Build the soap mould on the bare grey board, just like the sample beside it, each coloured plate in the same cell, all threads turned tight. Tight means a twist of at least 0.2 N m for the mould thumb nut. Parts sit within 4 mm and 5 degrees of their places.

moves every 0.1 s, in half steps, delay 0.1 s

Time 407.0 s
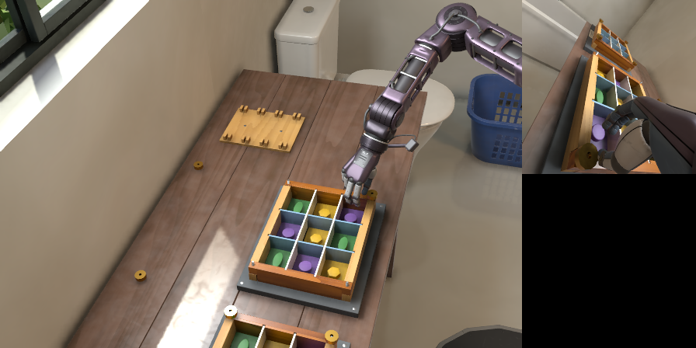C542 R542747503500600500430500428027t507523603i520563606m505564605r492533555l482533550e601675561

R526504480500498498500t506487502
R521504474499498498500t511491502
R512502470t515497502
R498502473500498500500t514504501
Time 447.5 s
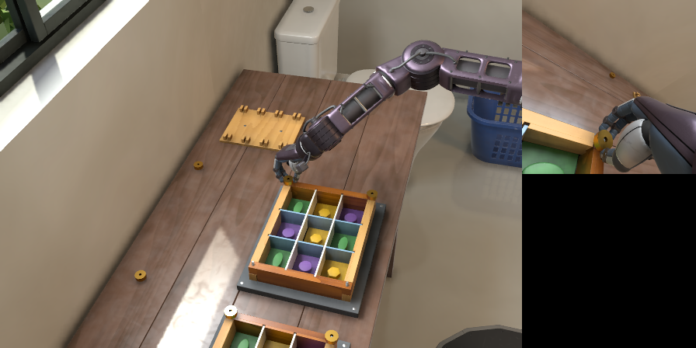C542 R500748522499600500425499566013t505528603i522554605m505553605r491536547l482535543e577682535

R498500491500524500500t518524489i496485494m499492496
hold
Rm500496498
Rt508524490i497486496m500493497
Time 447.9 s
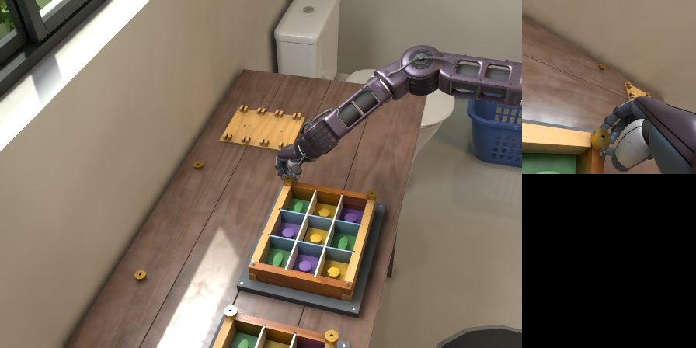C542 R501748523500600500434500576010t507529603i521555605m504548602r491536547l482535543e575684531

hold
Rt508523491i497486496
Rt509513495i498492497m500499499r500500501l500500501
Rt508496501i499501500m501509502r500499502l501499505
Rt508485502i500508500m501515502r500498507l500499504
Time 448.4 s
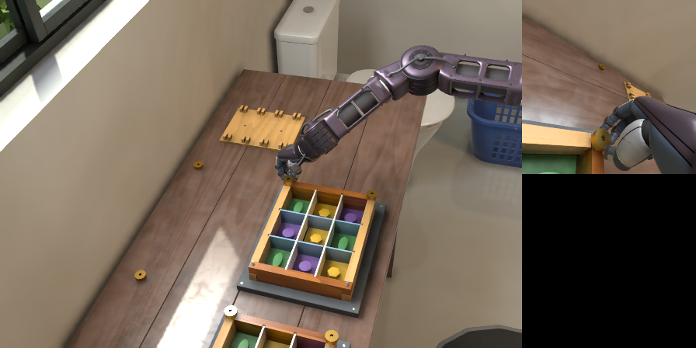C542 R501748523500600501435499576009t505530602i521556605m504549603r492536548l482534544e575684531

Rt508483502i500509500m501516502r500499504l500499505
Rt510485502i500508500m501510501
Rt503494501i499503500m501504501r500500502l501499502
Rt500499500l500500501
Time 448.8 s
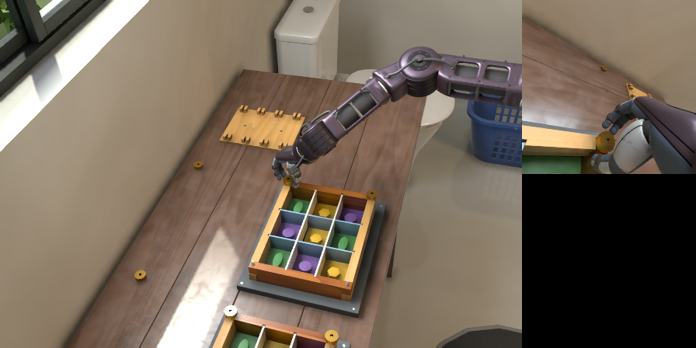C542 R499748521500600500434500575038t514514604i520564605m505564605r492535552l482533549e574684531

R502496499500498500500t499502500i500499500m500499500
R505474497500494500500t499502500r500500501l500500501e506468510
R510450494500486500500
R523448491500466500500
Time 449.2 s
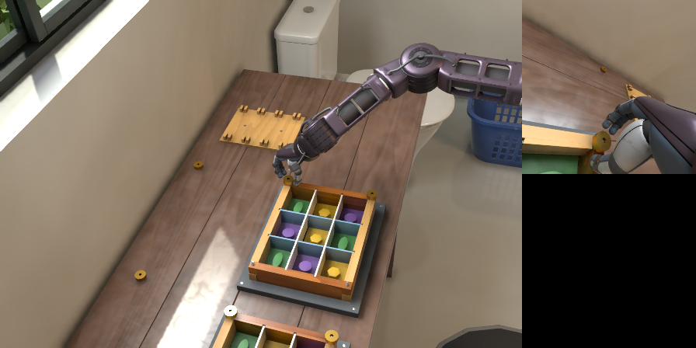C542 R500743521500600500431500572036t513515605i520564605m505564605r492534555l482533550e576679533

R534466488500448500500r500499501
R538486489500440500500
R538494487500440500500
R539500485500438500500e541482551
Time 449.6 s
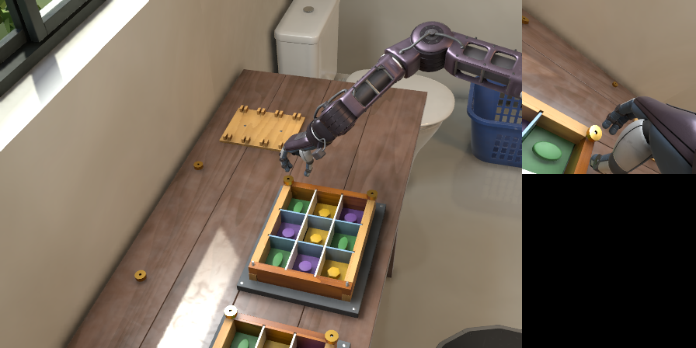C542 R507739519500600500409500542036t513515605i520564605m505564605r492534555l482533550e583675544

R539500485500438500500
R539502485500438500500
R539502485500438500500
R538500487500438500500
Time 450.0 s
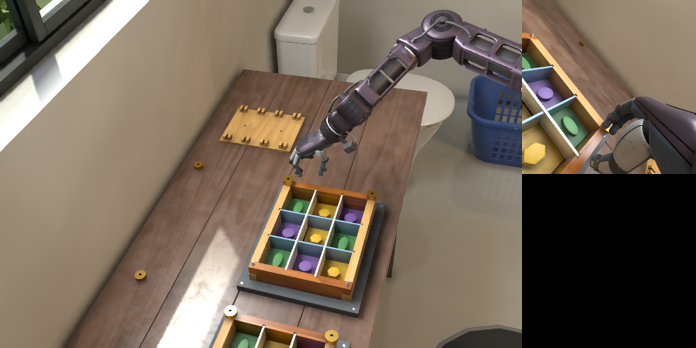C542 R515739516500600500400500500036t513515605i520564605m505564605r492534556l482533550e591674553

R538500487500438500500
R539500485498438500500
R539502485500438500500
R539502485500438500500
